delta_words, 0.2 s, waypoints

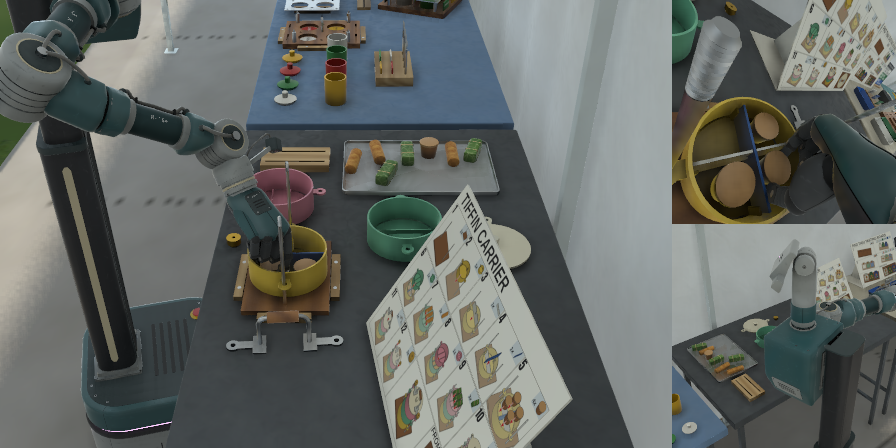R -125 808 1031, -5 100 -7, 71 -1 -70, 23, tips 15 21 124, 15 72 125, 6 45 63, -10 42 56, -22 41 51. Base. Camera 867, -1 58 82, 100 1 0

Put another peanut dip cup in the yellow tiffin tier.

R right 0 open 3t500498500i500502500m500500500r501499501l501499501 B500499500
